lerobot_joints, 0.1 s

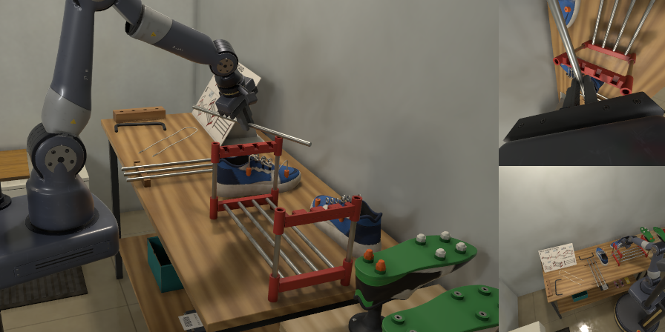R joints 10 20 94 20 39 53, 556 -39 286, 49 13 -86, -84 -21 -51, 11. Torso joints 517. Base. Camera -290 -1157 765, 56 73 -39, 80 -59 5
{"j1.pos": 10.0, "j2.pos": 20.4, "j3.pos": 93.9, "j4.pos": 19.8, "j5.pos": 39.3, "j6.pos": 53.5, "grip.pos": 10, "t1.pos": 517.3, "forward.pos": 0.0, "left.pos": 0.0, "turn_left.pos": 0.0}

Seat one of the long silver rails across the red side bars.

{"j1.pos": 15.7, "j2.pos": 24.2, "j3.pos": 91.6, "j4.pos": 17.8, "j5.pos": 36.8, "j6.pos": 57.4, "grip.pos": 0, "t1.pos": 517.3, "forward.pos": 0.0, "left.pos": -0.2, "turn_left.pos": 0.0}
